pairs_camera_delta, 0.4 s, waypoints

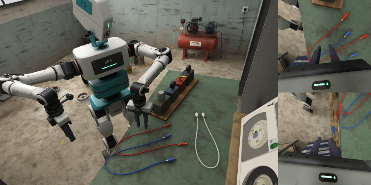R -341 218 866, 12 78 61, 71 36 -61, 34. L 18 190 997, 9 80 59, 94 13 -32, 34. Base. Camera 853, -11 -79 -60

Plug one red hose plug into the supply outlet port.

R: position x=+7 y=-4 z=+5 rotation rx=+1.2 ry=+4.3 rz=+3.0 | L: position x=+77 y=-29 z=+25 rotation rx=+9.1 ry=+22.4 rz=+11.0 | base forward=+0 left=+0 turn_left=+0.0
